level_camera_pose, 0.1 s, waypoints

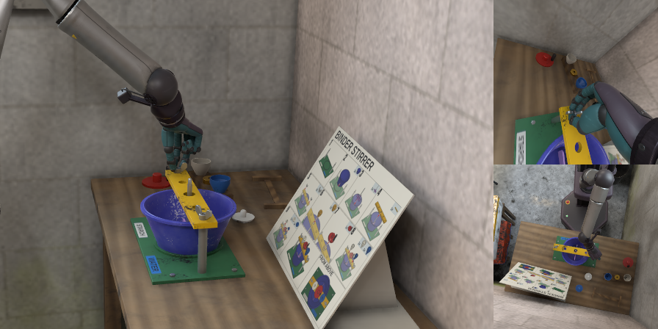R -137 604 1760, -1 100 0, 38 1 92, 7, tips 16 37 122, 23 56 122, 6 61 124, -10 40 63, -21 39 56. Base. Camera 746, 1 32 95, 100 -4 0
R466651690499600500538501592007t500500500i500500500m500500500r500500500l500500500 B500500500

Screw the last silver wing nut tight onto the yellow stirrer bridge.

R466651690499600500575500566000t500515495i500498499m500490497r500500498l501500499 B500500501
